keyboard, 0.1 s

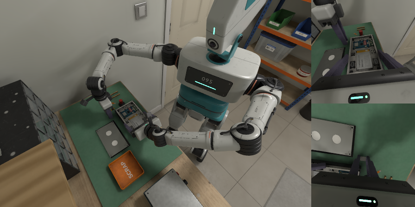R -273 746 479, 0 100 0, -61 0 79, 23. L -111 720 429, -50 56 66, 80 0 61, 116. Base. Camera 1648, 0 80 60, 100 0 0

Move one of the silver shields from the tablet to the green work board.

R> x22 L> x10
